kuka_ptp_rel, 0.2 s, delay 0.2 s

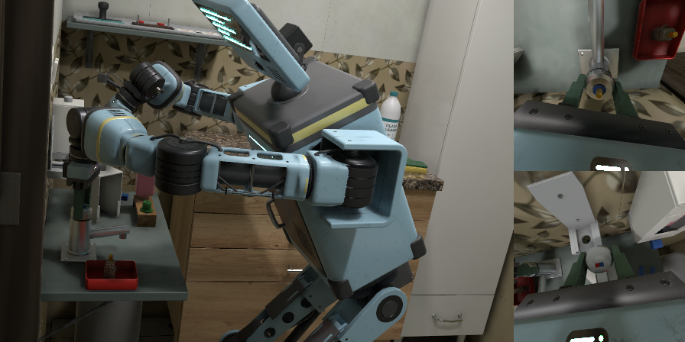R joints 100 69 -54 129 -118 87 57, 517 -330 984, 61 -4 -79, -6 -100 0, 41. L joints 119 -8 -88 57 -93 92 -134, 553 -90 875, 0 1 -100, 33 94 0, 46. Torso joints 357. Base. Camera 672 1279 1441, -35 -89 -30, -94 32 14

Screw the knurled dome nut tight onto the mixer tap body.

R: PTP_REL {A1 0.01, A2 0.03, A3 0.02, A4 0.07, A5 0.01, A6 0.02, A7 0.04}
R: GRIP(30.9)
L: PTP_REL {A1 0.00, A2 0.16, A3 -0.01, A4 0.56, A5 -0.01, A6 -0.01, A7 -1.04}
L: GRIP(37.2)
